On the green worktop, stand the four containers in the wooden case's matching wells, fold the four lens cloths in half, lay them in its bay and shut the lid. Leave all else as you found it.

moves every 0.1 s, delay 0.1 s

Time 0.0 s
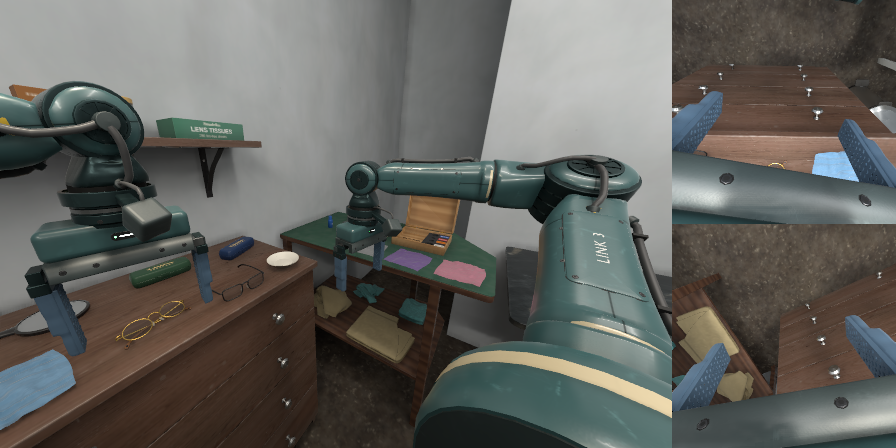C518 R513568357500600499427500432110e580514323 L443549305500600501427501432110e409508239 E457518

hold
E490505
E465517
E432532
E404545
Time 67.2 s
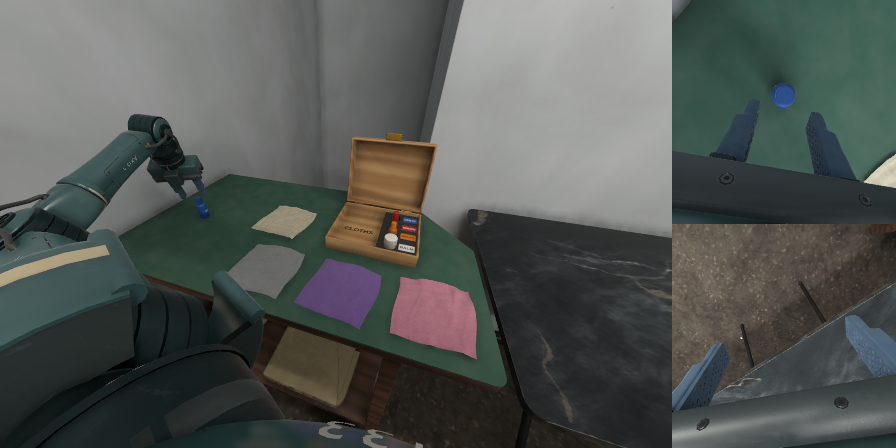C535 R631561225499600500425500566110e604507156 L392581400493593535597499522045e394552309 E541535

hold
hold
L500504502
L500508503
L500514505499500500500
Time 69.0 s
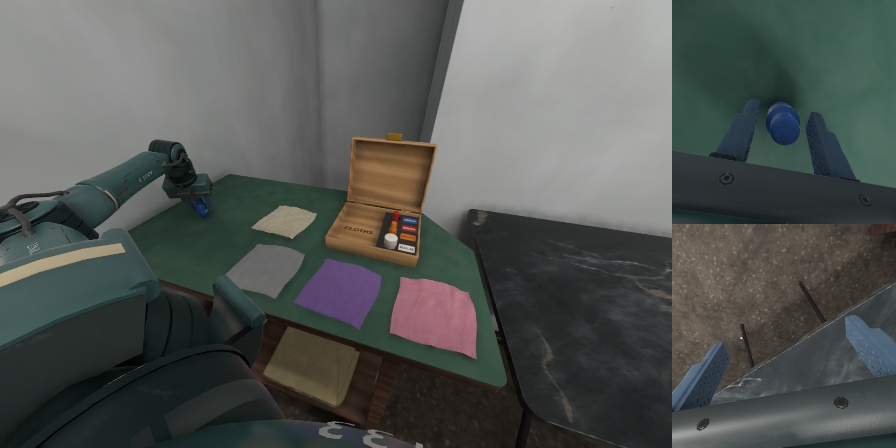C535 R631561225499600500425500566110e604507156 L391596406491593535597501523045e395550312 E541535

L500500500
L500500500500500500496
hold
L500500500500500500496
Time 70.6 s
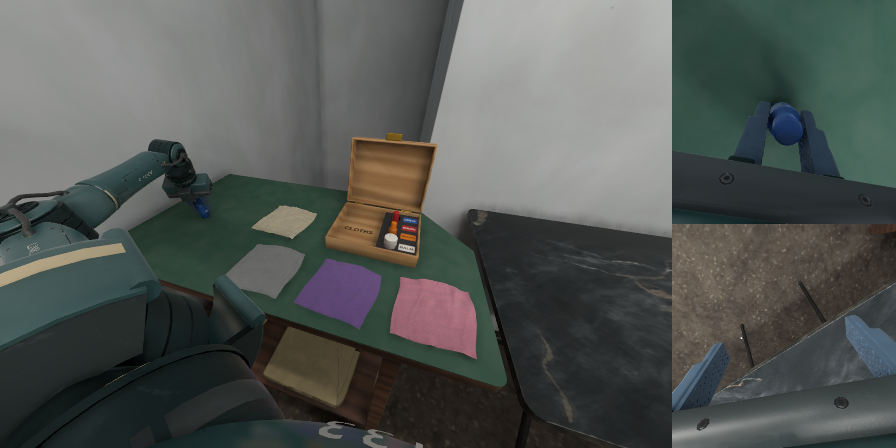C535 R631561225499600500425500566110e604507156 L391595406491593534597501523027e395550312 E541535

L506470498
L510464498500501500500
L521472496500503500500e502501503
L533485494500505500500
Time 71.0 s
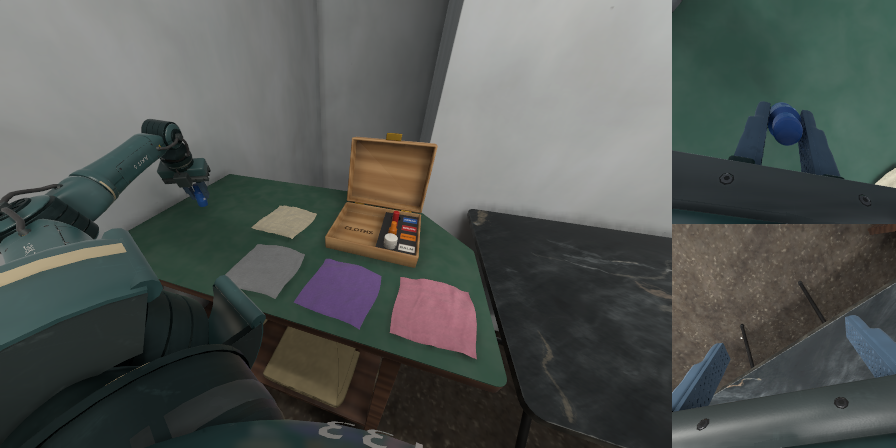C535 R631561226499600500425500566110e604507156 L394583405492593535598500521027e396549312 E541535

L541495493500507500500
L545498492499507500500
L546499492499507499500
L546499492500508499500
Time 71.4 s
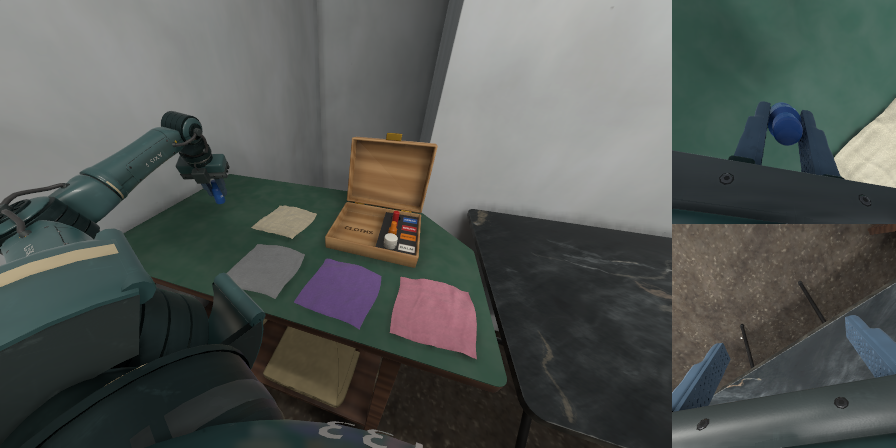C535 R631561225499600500425500566110e604507156 L412580402495593535599501512027e396549312 E541535

L545499492500508500500
L546499493500507500500
L546499493500507499500
L545499492500508499500
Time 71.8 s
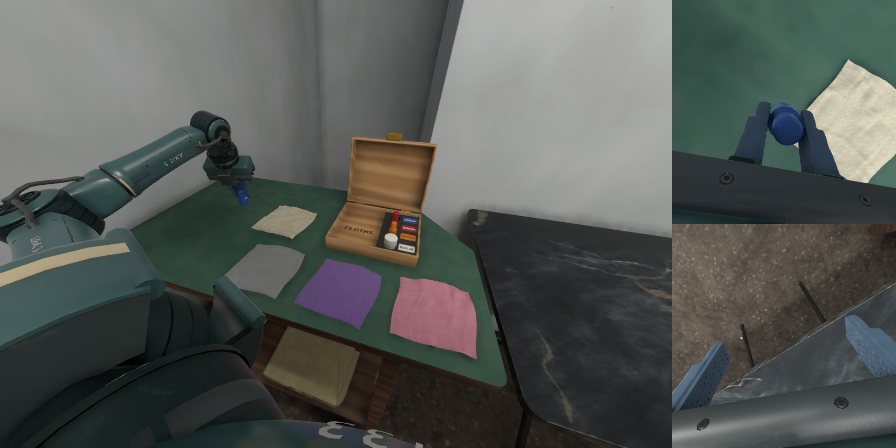C535 R631561225499600500425500566110e604507156 L432579398499593536600501501027e397547314 E541535

L545499492499508500500
L546499492499507500500
L545499492500507500500
L545498492500508499500
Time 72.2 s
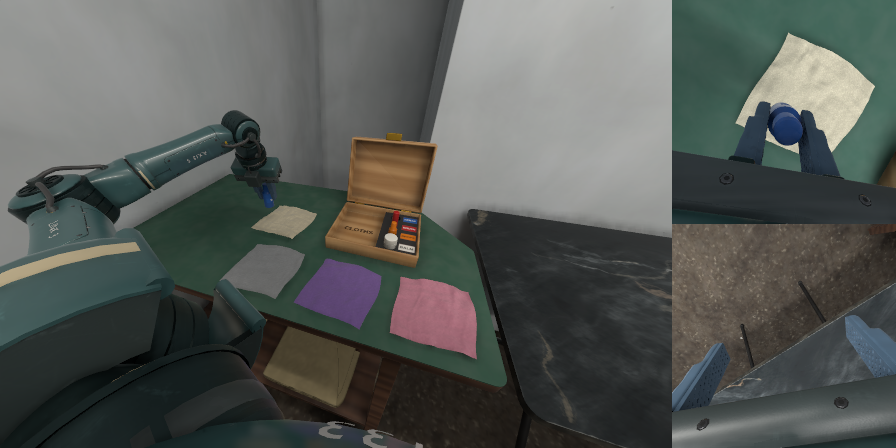C535 R631561225499600500425500566110e604507156 L452579395503594535599501490027e401544320 E541535

L546498493500508499500
L546499493500507500500
L545498492500507500500
L544498492500507500500e521486515
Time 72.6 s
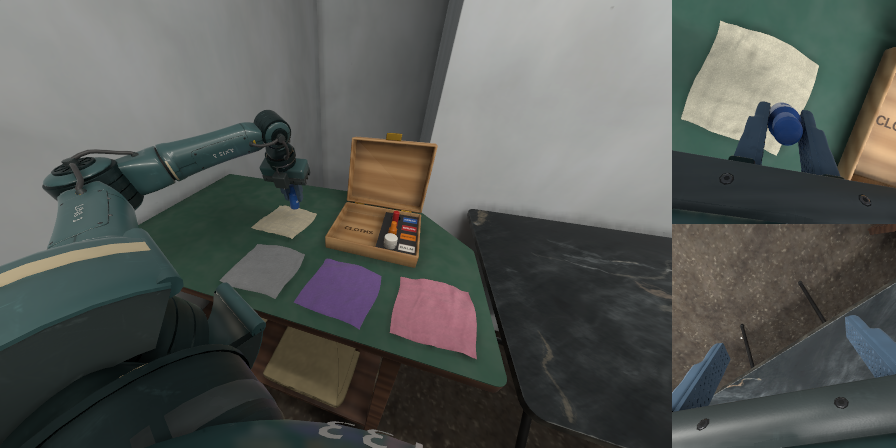C535 R631561225499600500425500566110e604507156 L472578392507593535598501479027e408540326 E541535

L545498492500508499500
L545498493500507499500
L545500494500506500500
L545500497500506500500
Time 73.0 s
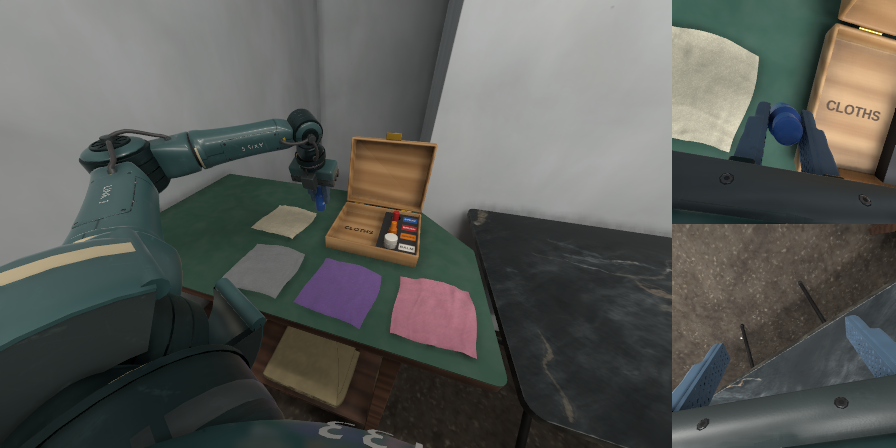C535 R631561226499600500425500566110e604507156 L491577388511593534595500468027e418534333 E541535

L544502503
L544504508
L544505510e541491513
L543504511e541491510
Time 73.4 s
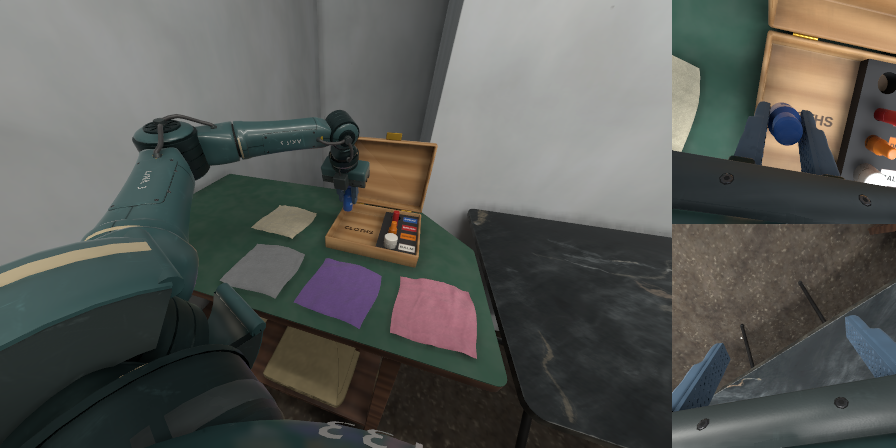C535 R631561225500600500425500566110e604507156 L511579390512594533593500464027e433529340 E541535

L543504511
L544505509
L545506504
L543507498
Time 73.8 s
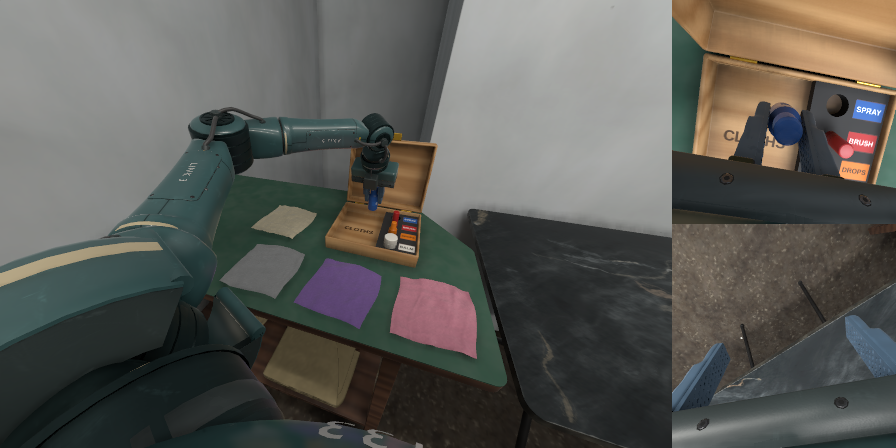C535 R631561225500600500425500566110e604507156 L530581394512594533594500465027e452527344 E541535

L535509495
L527510495
L518509496
L510507497
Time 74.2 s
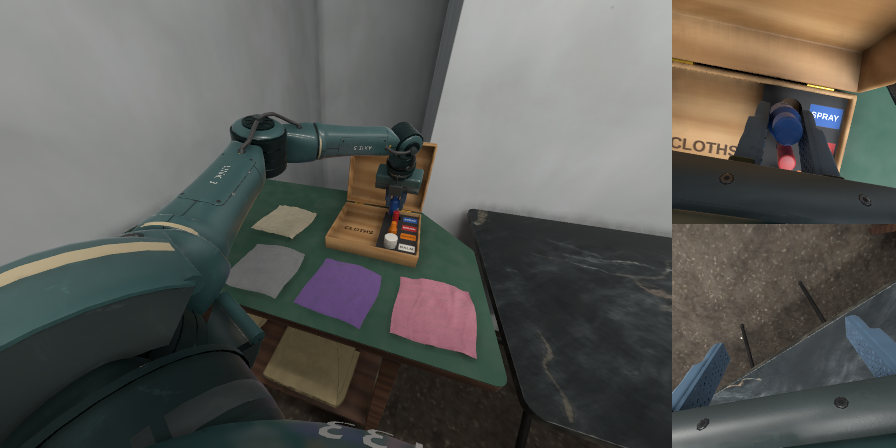C535 R631561225499600500425500566110e604507156 L544585392512594533594500465027e467529344 E541535

L504504499
hold
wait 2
L500501500
L500502502
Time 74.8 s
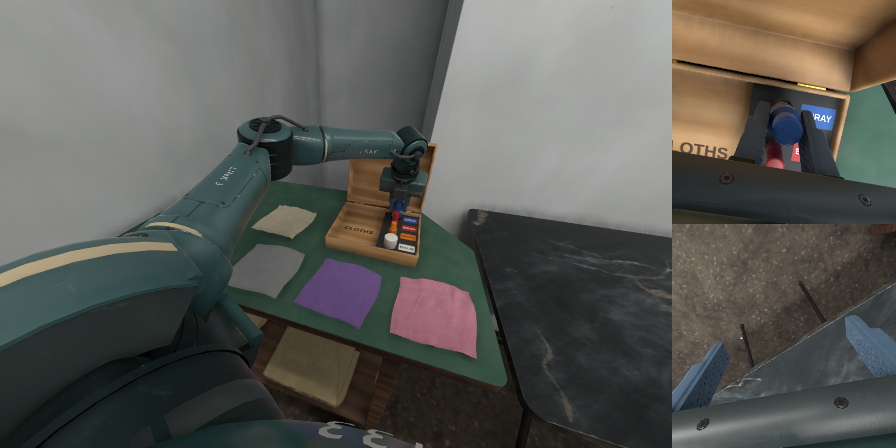C535 R631561225499600500425500566110e604507156 L546586392512593533593500464027e470530344 E541535

L500504502
L500505501
L500505500
L500505500
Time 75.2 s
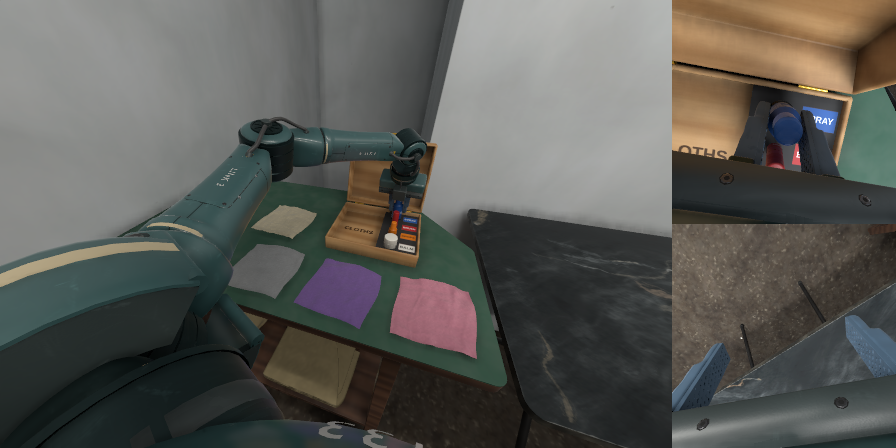C535 R631561225499600500425500566110e604507156 L546588392512593533593500465027e470530344 E541535

L500506500
L499506500
L499505500
L500505500
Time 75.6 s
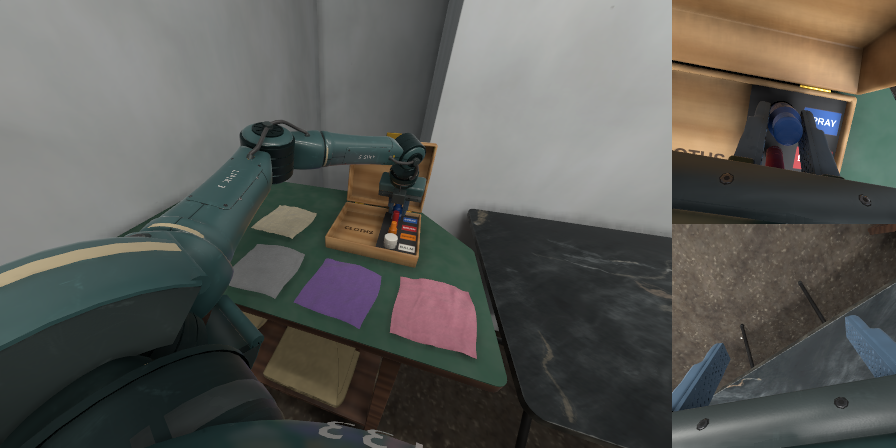C535 R631561225499600500425500566110e604507156 L546590392512593533593500464027e470531345 E541535

L500506500
L500506500
L500505500
L500505500
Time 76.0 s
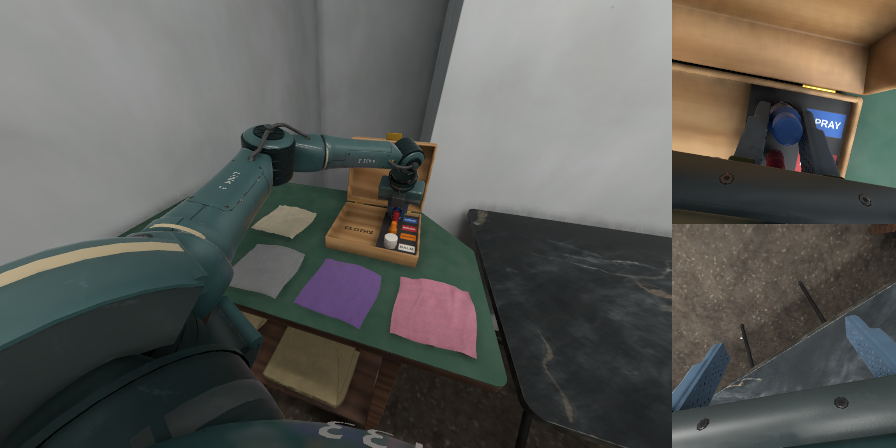C535 R631561225499600500425500566110e604507156 L546592392512593533593500465027e470532345 E541535

L500504500
hold
L500500500
hold
hold
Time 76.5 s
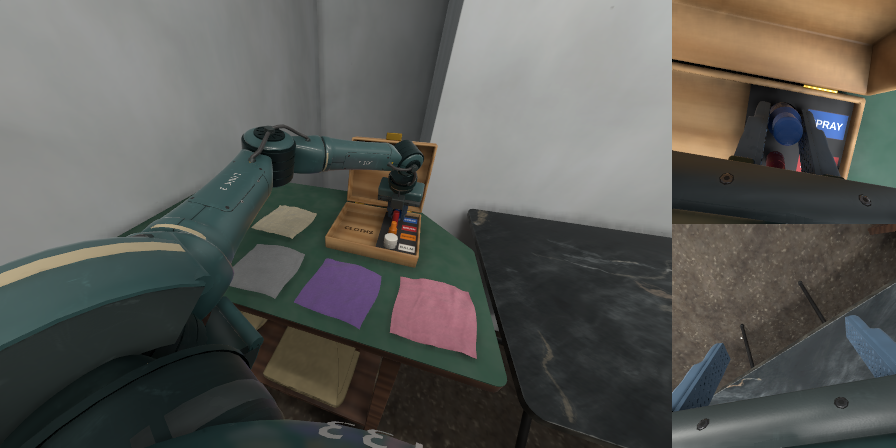C535 R631561225499600500425500566110e604507156 L546593392512593533594500465027e470533345 E541535

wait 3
L500500500500501500515
hold
L500500500500500500500
hold
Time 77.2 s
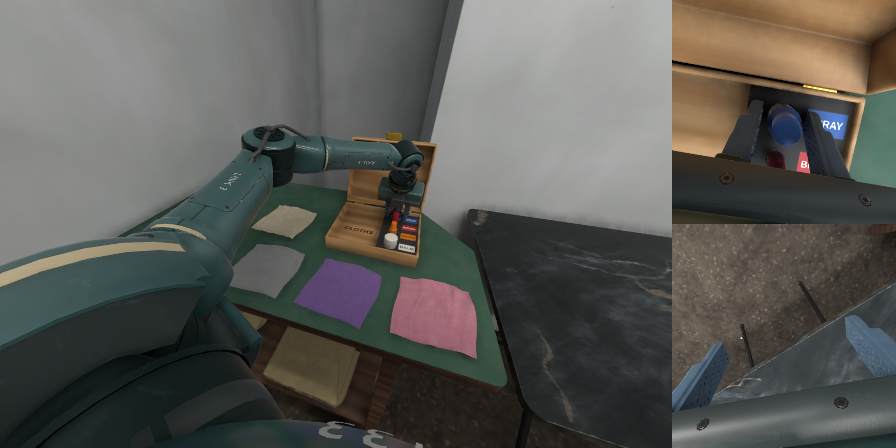C535 R631561225499600500425500566110e604507156 L546593392513593533593500464042e470533345 E541535

hold
hold
L499492497
L497481493
L495469488
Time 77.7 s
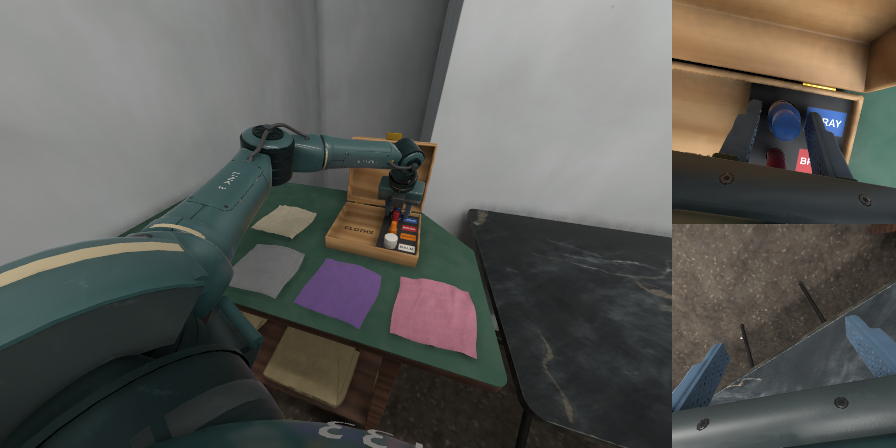C535 R631561225499600500425500566110e604507156 L546591391513593533593500464042e470532345 E541535

L492464483499499500505
L487469476497500501500
L481479471496501502505
L476488465494501503500
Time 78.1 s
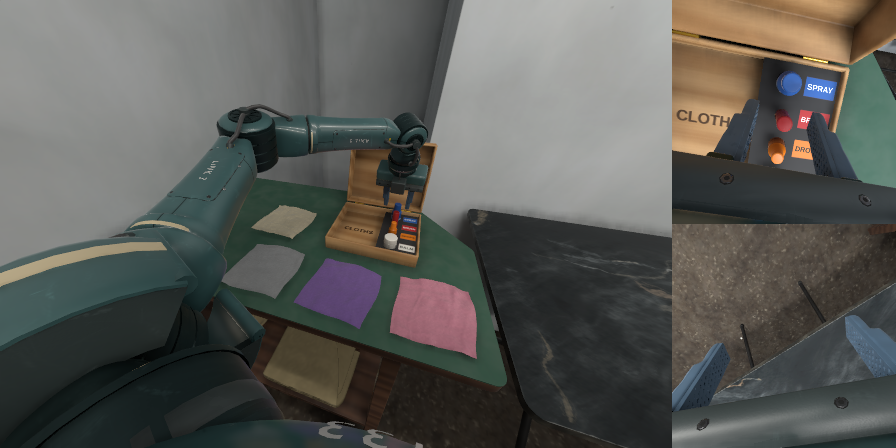C535 R631561226499600500425499566110e604507156 L541578383512594531593500464051e464526344 E541535

L472493461493501503504
L470496459492501503500
L470498459492501503504e472497496
L471502460492502503500e475499496
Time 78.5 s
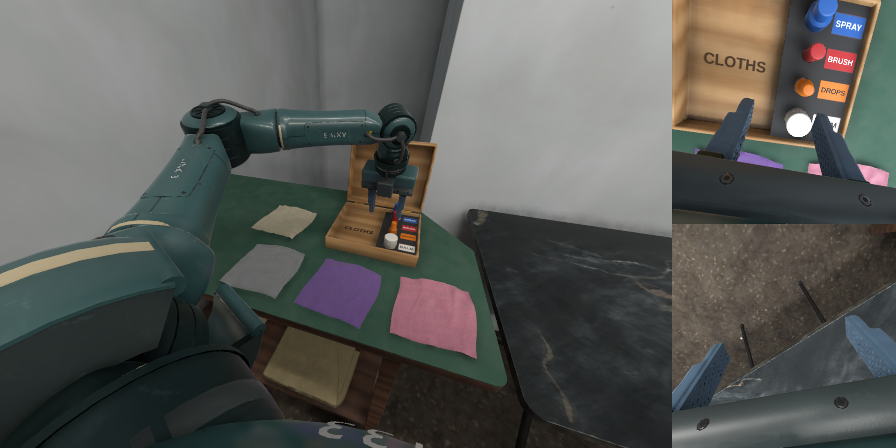C535 R631561225499600500425499566110e604507156 L529575366509597522593500462060e451524344 E541535

L472506460493502503504e475503496
L471511461493501503500e476507496
L471515461493501503503e476508495
L471517461492501503500e478510495
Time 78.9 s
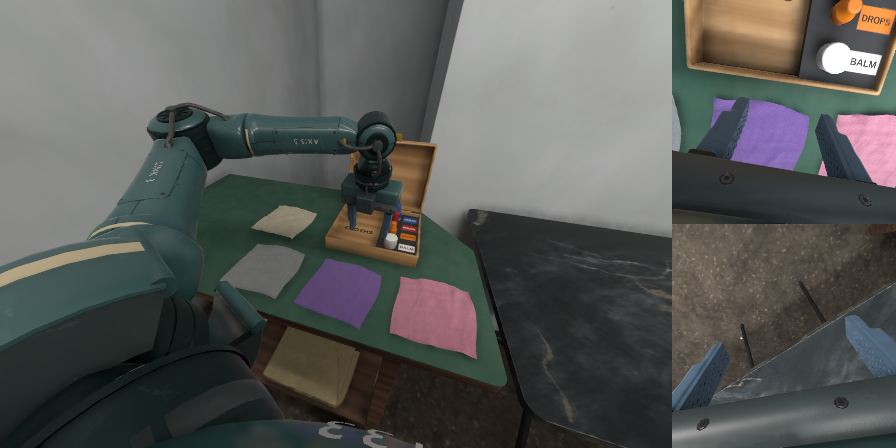C535 R631561225499600500425499566110e604507156 L517578349505599512592500460067e440525342 E541535

L472517463493501503500e478509494
L475515468494501503500
L480512474495501502503
L486508482496500502500
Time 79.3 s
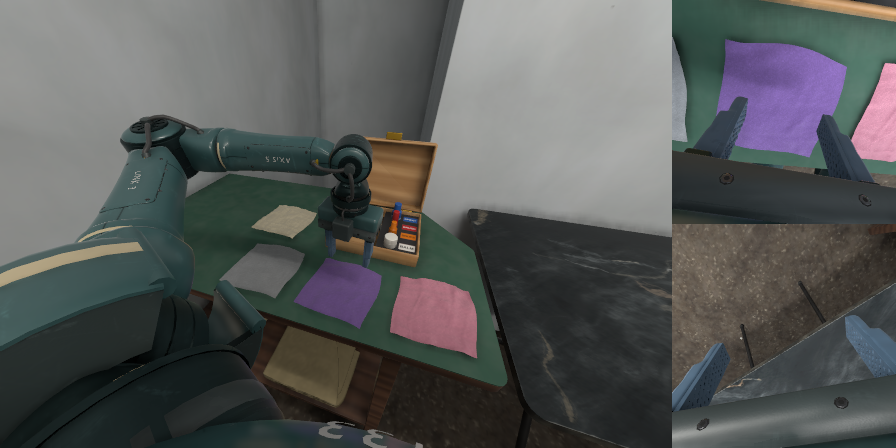C535 R631561226499600500425499566110e604507156 L505584334501600503591500459070e430529339 E541535

L492506489
L496503494
hold
hold
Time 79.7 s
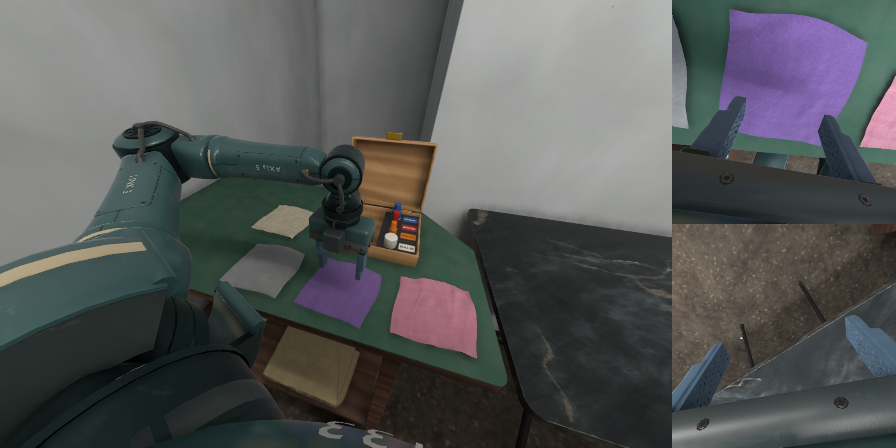C535 R631561226499600500425500566110e604507156 L502587330500600501591500459070e427531338 E541535

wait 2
L501505501
L501511501499501500500
L501519501
L502524501500501500500
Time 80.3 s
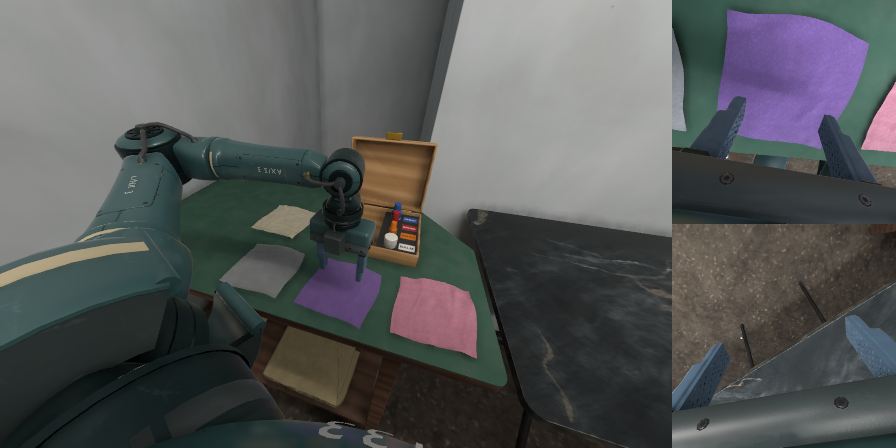C535 R631561225499600500425500566110e604507156 L502589330500600500591500458070e428531338 E541535

L502524501500501500500
L502519502
L501513501500501500500
L500508501
